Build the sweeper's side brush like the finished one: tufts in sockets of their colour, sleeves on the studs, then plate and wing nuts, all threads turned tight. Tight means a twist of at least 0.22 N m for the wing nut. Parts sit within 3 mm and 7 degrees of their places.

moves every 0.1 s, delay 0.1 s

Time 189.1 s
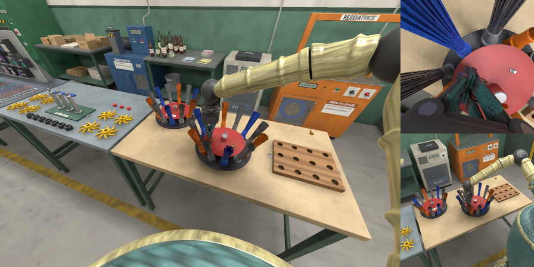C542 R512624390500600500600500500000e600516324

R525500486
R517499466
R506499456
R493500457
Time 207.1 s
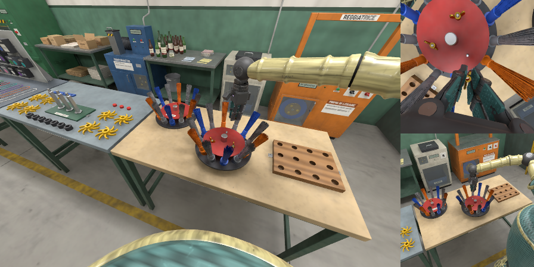C542 R542610403499600500481500598012e626530317

R497533499500494500500
R499523499
R500511500
hold
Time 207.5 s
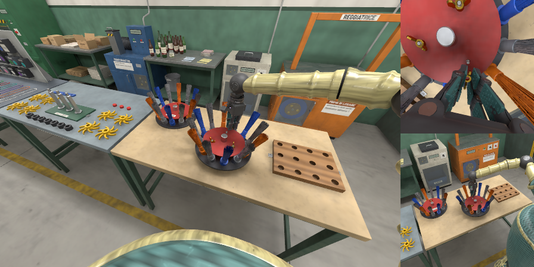C542 R541623402499600500474500596012e626537320

hold
R492500495
R486500492
R485501492
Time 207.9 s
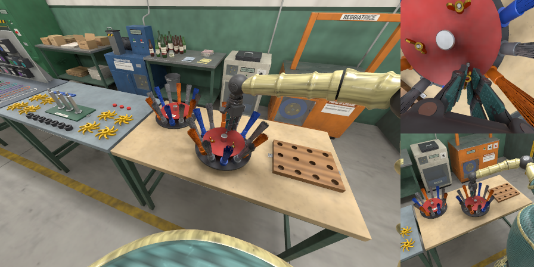C542 R539623401499600500474500596012e625538320

R488501493
R493502496
R497502499
R499503500
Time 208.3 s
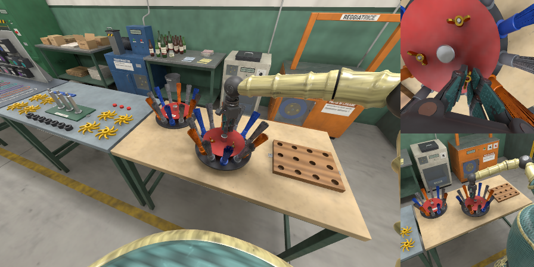C542 R535624399500600500474500597012e624537321

R499505500
R499506500
R500506500
hold
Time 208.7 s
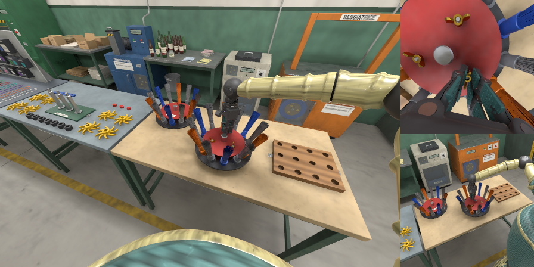C542 R535626399499600500474500597012e623538322

hold
R500501500500518500500
R500501500500537500500
R500501500500545500500
